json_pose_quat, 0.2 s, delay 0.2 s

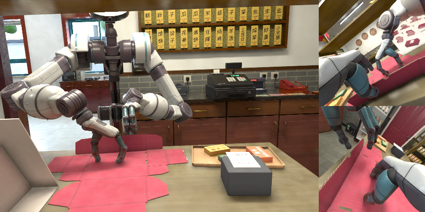R 745 -42 23, 0 0 -100, 25 97 0, 64, tips 23 13 154, 29 98 154, 6 98 154. L 645 50 90, 60 -4 -80, -80 6 -60, 61, tips 20 -16 153, 30 -98 155, 6 -98 154. Base. Camera 1620 1 386, -96 18 -19, 19 98 -4
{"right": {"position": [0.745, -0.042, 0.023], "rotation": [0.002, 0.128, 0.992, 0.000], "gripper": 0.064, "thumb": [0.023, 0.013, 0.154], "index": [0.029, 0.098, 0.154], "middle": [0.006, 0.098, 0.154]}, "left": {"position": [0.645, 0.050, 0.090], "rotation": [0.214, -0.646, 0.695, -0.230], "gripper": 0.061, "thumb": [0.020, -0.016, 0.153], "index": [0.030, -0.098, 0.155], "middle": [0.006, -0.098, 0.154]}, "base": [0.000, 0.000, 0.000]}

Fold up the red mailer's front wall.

{"right": {"position": [0.745, -0.043, 0.008], "rotation": [0.002, 0.129, 0.992, 0.012], "gripper": 0.046, "thumb": [0.022, 0.018, 0.153], "index": [0.029, 0.097, 0.155], "middle": [0.006, 0.098, 0.155]}, "left": {"position": [0.635, 0.080, 0.130], "rotation": [0.218, -0.645, 0.694, -0.233], "gripper": 0.060, "thumb": [0.021, -0.017, 0.153]}, "base": [0.000, 0.000, -0.001]}
